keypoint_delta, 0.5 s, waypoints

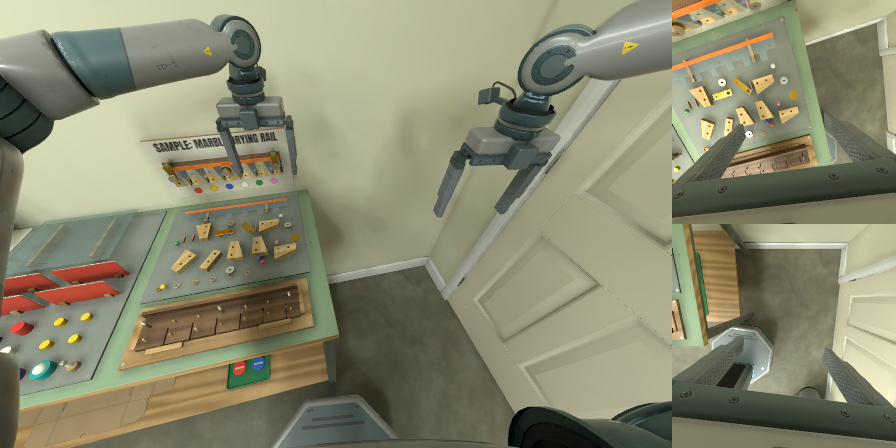R 287 323 358, -1 100 0, 100 1 7, 128. L -180 319 505, -1 100 -1, 100 1 7, 128. Base. Camera 598, 0 72 70, 100 1 0

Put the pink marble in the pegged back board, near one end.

R495499499502500500502498500 L495500499502499500502501500 B499501500
